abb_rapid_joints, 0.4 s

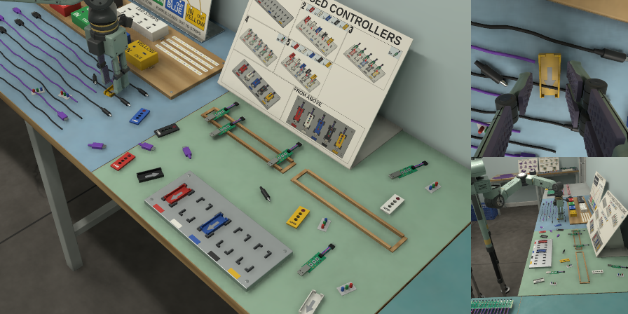R joints -42 104 96 104 78 81 -50, 717 -80 32, 0 0 -100, -17 -98 0, 36. Torso joints 605. Base. Camera -350 -854 1006, 66 28 -69, 39 -92 0
MoveAbsJ [-42.4,103.6,95.8,103.9,78.1,81.5,-50.0], vmax, fine, tool0;
g_MoveTo 36.4;
Set_torso [605.2];
Set_base [0.0,0.0,0.0];

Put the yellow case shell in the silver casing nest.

MoveAbsJ [-42.2,102.9,96.8,104.1,79.0,80.6,-50.3], vmax, fine, tool0;
g_MoveTo 19.4;
